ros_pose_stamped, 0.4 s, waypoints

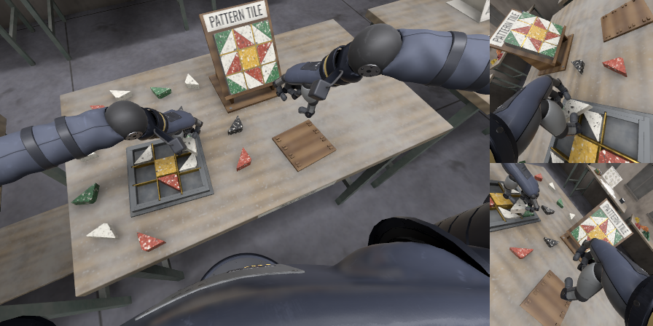R 460 -220 191, 0 0 -100, 87 50 0, 24, tips 16 20 106, 17 74 107, 6 44 74, -10 40 66, -22 39 60. L 495 49 77, -1 0 -100, -69 73 1, 18, tips 17 -23 107, 17 -68 108, 6 -45 63, -10 -42 56, -22 -41 52. Base. Camera 114 -16 610, 47 -12 -88, -24 -97 0
right_pose: {position: {x: 0.4600, y: -0.2200, z: 0.1908}, orientation: {x: 0.500, y: 0.866, z: 0.002, w: 0.001}}
right_gripper: {position: 0.0237}
right_thumb: {thumb_x: 0.0163, thumb_y: 0.0200, thumb_z: 0.1063}
right_index: {index_x: 0.0166, index_y: 0.0735, index_z: 0.1071}
right_middle: {middle_x: 0.0061, middle_y: 0.0438, middle_z: 0.0743}
right_ring: {ring_x: -0.0098, ring_y: 0.0402, ring_z: 0.0662}
right_little: {little_x: -0.0216, little_y: 0.0393, little_z: 0.0597}
left_pose: {position: {x: 0.4952, y: 0.0486, z: 0.0773}, orientation: {x: 0.370, y: -0.929, z: -0.003, w: 0.002}}
left_gripper: {position: 0.0179}
left_thumb: {thumb_x: 0.0171, thumb_y: -0.0234, thumb_z: 0.1073}
left_index: {index_x: 0.0171, index_y: -0.0679, index_z: 0.1081}
left_middle: {middle_x: 0.0063, middle_y: -0.0447, middle_z: 0.0630}
left_ring: {ring_x: -0.0104, ring_y: -0.0418, ring_z: 0.0562}
left_little: {little_x: -0.0218, little_y: -0.0411, little_z: 0.0517}
base: {forward: 0.0000, left: 0.0000, turn_left: 0.000}

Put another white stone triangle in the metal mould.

right_gripper: {position: 0.0236}
right_thumb: {thumb_x: 0.0164, thumb_y: 0.0199, thumb_z: 0.1063}
right_index: {index_x: 0.0166, index_y: 0.0737, index_z: 0.1072}
right_middle: {middle_x: 0.0062, middle_y: 0.0439, middle_z: 0.0743}
right_ring: {ring_x: -0.0099, ring_y: 0.0403, ring_z: 0.0664}
right_little: {little_x: -0.0205, little_y: 0.0394, little_z: 0.0598}
left_pose: {position: {x: 0.5367, y: 0.1154, z: 0.0593}, orientation: {x: 0.400, y: -0.916, z: -0.001, w: 0.001}}
left_gripper: {position: 0.0028}
left_thumb: {thumb_x: 0.0170, thumb_y: -0.0345, thumb_z: 0.1029}
left_index: {index_x: 0.0194, index_y: -0.0551, index_z: 0.1022}
left_ring: {ring_x: -0.0106, ring_y: -0.0420, ring_z: 0.0558}
left_little: {little_x: -0.0211, little_y: -0.0403, little_z: 0.0524}
base: {forward: -0.0003, left: 0.0000, turn_left: 0.000}
